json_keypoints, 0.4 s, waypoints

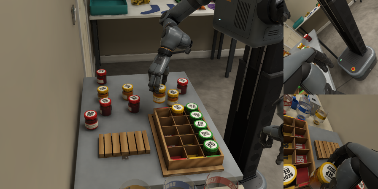R 443 -34 172, 0 -1 -100, 86 51 0, 47, tips 16 14 123, 26 78 125, 6 77 125, -14 43 56. L 262 441 128, 0 0 -100, 30 95 0, 60, tips 16 -8 124, 27 -85 125, 6 -85 125, -13 -40 67. Camera 956 889 793, -36 -77 -53, -91 42 0
{"right": {"points": [442.4, -33.8, 291.7, 414.0, -51.4, 171.6, 471.7, -17.6, 171.7], "thumb": [16.3, 14.5, 123.4], "index": [26.4, 78.5, 124.8], "middle": [5.6, 77.4, 124.7], "ring": [-13.5, 42.6, 56.4]}, "left": {"points": [261.4, 440.7, 248.3, 273.7, 478.8, 128.4, 249.9, 402.6, 128.3], "thumb": [16.3, -8.4, 123.6], "index": [27.0, -84.6, 125.2], "middle": [5.6, -85.0, 124.8], "ring": [-13.1, -40.4, 66.6]}}

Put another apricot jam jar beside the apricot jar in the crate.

{"right": {"points": [397.4, 86.6, 292.4, 374.9, 74.2, 172.3, 420.9, 99.1, 172.5], "thumb": [18.2, 34.7, 119.6], "index": [25.6, 66.8, 123.7], "middle": [5.6, 67.7, 122.4], "ring": [-13.4, 42.7, 56.3]}, "left": {"points": [261.1, 440.7, 248.4, 273.4, 478.9, 128.4, 249.5, 402.4, 128.4], "thumb": [16.4, -8.3, 123.6], "index": [26.6, -84.8, 125.2], "middle": [5.6, -85.2, 124.8], "ring": [-13.2, -40.4, 66.7]}}
